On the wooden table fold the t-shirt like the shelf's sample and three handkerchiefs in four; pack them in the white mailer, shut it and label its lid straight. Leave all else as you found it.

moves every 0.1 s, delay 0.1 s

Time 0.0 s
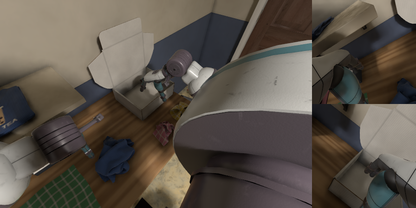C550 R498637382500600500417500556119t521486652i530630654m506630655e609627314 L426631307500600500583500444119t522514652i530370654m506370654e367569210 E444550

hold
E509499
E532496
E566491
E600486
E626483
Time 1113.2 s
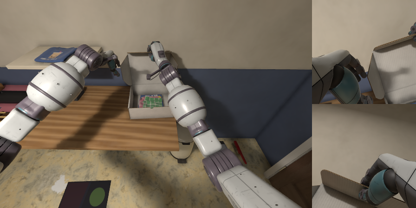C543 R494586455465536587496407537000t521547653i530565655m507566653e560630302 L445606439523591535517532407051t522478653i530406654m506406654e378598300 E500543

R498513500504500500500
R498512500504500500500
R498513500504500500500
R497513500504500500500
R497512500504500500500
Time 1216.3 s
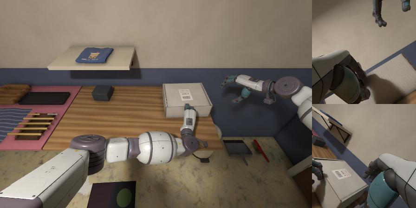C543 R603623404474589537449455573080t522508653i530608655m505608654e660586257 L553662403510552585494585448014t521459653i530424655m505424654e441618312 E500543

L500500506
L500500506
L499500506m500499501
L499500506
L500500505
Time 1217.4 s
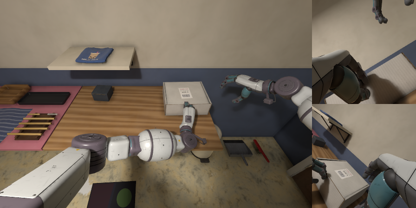C543 R603623404474589537449455573080t522508653i530608655m505608654e660586257 L553662407510552585494585448015t521459653i530424655m505424655e442618313 E500543

L499499495t500504500i500497500m500496500
L498497487t500507500i500493500m500492500e493499500
L494492479t500510500i500490499m500490499e484499500
L487486474499501501500t500511500i500489499m500490499e473497499
L479482473498502501500t500512500i500489500m500490500e462495498
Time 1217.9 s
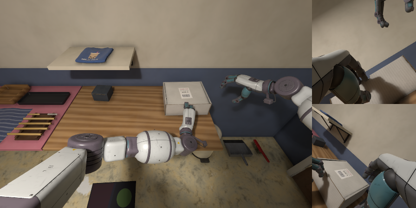C543 R603623404474589537449455573080t522508653i530608655m505608654e659586257 L550659399510553584493585448033t521468653i530415654m505414654e435617312 E500543

L473477477497503501500t500512500i500489500m500490500e456489499
L469476480497504501500t500512500i500489500m500489500e453486499
L467475481497504500500t500512500i500488500m500489500e453484498
L466476482497503500500t500512500i500488500m501489500e454483496
L465478484497503501500t501510500i500490500m501491500e455483495
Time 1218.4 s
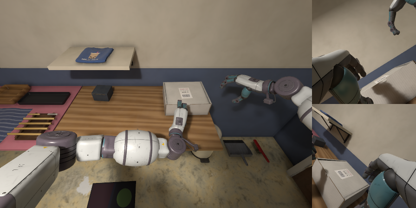C543 R603623404474589537449455573080t522508653i530608655m505608654e660586257 L535647388515557581490582444068t521486653i530397654m505398654e412611311 E500543

L463482487497503501500e455483492
L460486489498503500500m500497500e455483489
L457487492499502500500t500501500e455481487
L456489492498502501500e456481485
L457489492498502501500e457480483
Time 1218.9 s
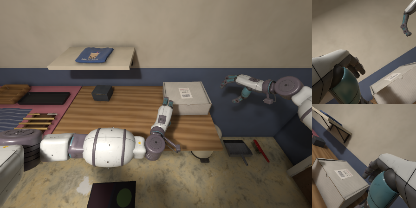C543 R603623404474589537449455573080t522508653i530608655m505608654e660586257 L514639382518561578486579441080t522493653i530392654m506392654e389601305 E500543

L458489492498502500500e458479481
L458490492498502500500e459478479
L457490491498502500500e460478476
L457489491499502501500e461477475
L457489492499502501500e462476473
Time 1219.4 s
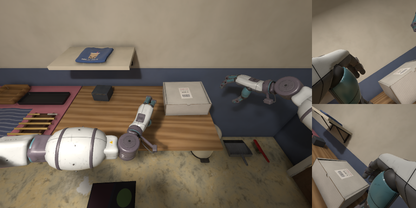C543 R603623404474589537449455573080t522508653i530608655m505608654e660586257 L491634377520563575483578439080t522493653i530392654m506392654e367589294 E500543

L462491493498502500500e467478474
L470492495e475482479
L482495496499501500500
L492499499
hold
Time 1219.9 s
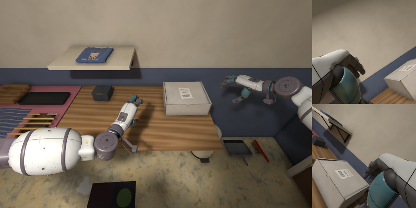C543 R603623404474589537449455573080t522508653i530608655m505608654e660586257 L478631375522565573482576438080t521493653i530392654m506392654e356582285 E500543

hold
hold
hold
hold
hold
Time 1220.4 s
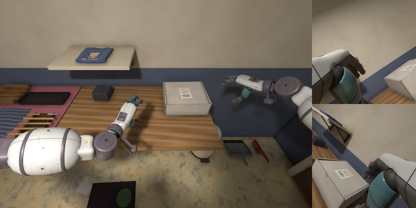C543 R603622404474589537449455573080t522508653i530608655m505608654e660586257 L478631375522565573482576438080t521493653i530392654m506392654e356582285 E500543

hold
R500500500
hold
hold
hold
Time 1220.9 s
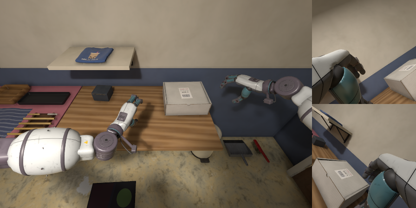C543 R603623404474589537449455573080t522508653i530608655m505608654e660586257 L478631375522565573482576438080t521493653i530392654m506392654e356582284 E500543

done
